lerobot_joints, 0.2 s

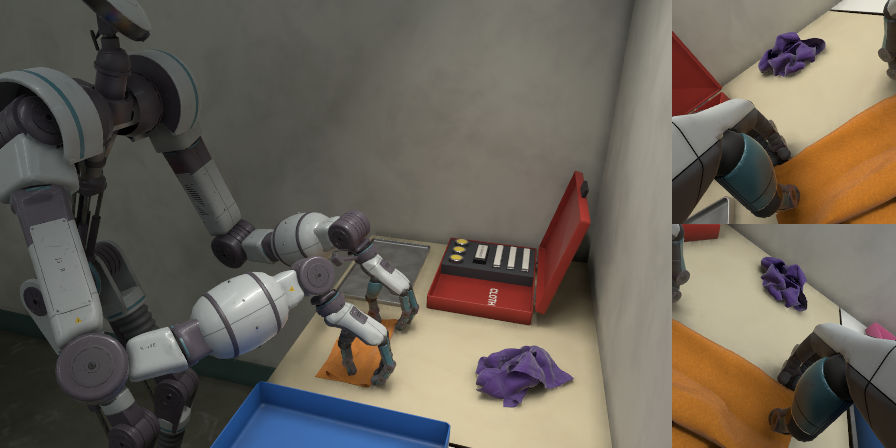R joints 50 27 -52 104 12 -80 53, 685 -49 20, -1 -1 -100, 100 0 -1, 36, tips 21 30 153, 30 86 154, 6 87 154. L joints 30 15 -15 107 7 -79 19, 684 171 20, -1 -1 -100, -100 0 1, 38, tips 22 -29 153, 30 -87 154, 6 -87 154. Torso joints 511. Base. Camera 974 -1063 802, -30 87 -38, 94 33 0
{"right_j1.pos": 49.9, "right_j2.pos": 27.3, "right_j3.pos": -51.5, "right_j4.pos": 104.3, "right_j5.pos": 12.5, "right_j6.pos": -79.7, "right_j7.pos": 53.0, "right_grip.pos": 30, "right_thumb_x.pos": 21.3, "right_thumb_y.pos": 29.8, "right_thumb_z.pos": 152.9, "right_index_x.pos": 29.6, "right_index_y.pos": 86.3, "right_index_z.pos": 154.2, "right_middle_x.pos": 6.0, "right_middle_y.pos": 86.7, "right_middle_z.pos": 154.1, "left_j1.pos": 30.4, "left_j2.pos": 14.7, "left_j3.pos": -14.7, "left_j4.pos": 107.2, "left_j5.pos": 7.1, "left_j6.pos": -79.5, "left_j7.pos": 18.8, "left_grip.pos": 32, "left_thumb_x.pos": 21.6, "left_thumb_y.pos": -29.3, "left_thumb_z.pos": 153.1, "left_index_x.pos": 30.0, "left_index_y.pos": -87.1, "left_index_z.pos": 154.5, "left_middle_x.pos": 6.2, "left_middle_y.pos": -87.5, "left_middle_z.pos": 154.5, "t1.pos": 511.5, "forward.pos": 0.0, "left.pos": 0.0, "turn_left.pos": 0.0}

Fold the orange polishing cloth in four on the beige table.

{"right_j1.pos": 49.9, "right_j2.pos": 27.3, "right_j3.pos": -51.6, "right_j4.pos": 104.1, "right_j5.pos": 12.3, "right_j6.pos": -79.5, "right_j7.pos": 53.0, "right_grip.pos": 30, "right_thumb_x.pos": 21.3, "right_thumb_y.pos": 31.7, "right_thumb_z.pos": 153.0, "right_index_x.pos": 29.5, "right_index_y.pos": 86.2, "right_index_z.pos": 154.2, "right_middle_x.pos": 6.0, "right_middle_y.pos": 86.1, "right_middle_z.pos": 154.1, "left_j1.pos": 30.4, "left_j2.pos": 14.7, "left_j3.pos": -14.8, "left_j4.pos": 106.9, "left_j5.pos": 7.0, "left_j6.pos": -79.2, "left_j7.pos": 18.8, "left_grip.pos": 15, "left_thumb_x.pos": 22.6, "left_thumb_y.pos": -45.0, "left_thumb_z.pos": 149.6, "left_index_x.pos": 30.0, "left_index_y.pos": -77.4, "left_index_z.pos": 151.9, "left_middle_x.pos": 6.2, "left_middle_y.pos": -82.4, "left_middle_z.pos": 152.4, "t1.pos": 510.8, "forward.pos": 0.2, "left.pos": 0.0, "turn_left.pos": 0.0}
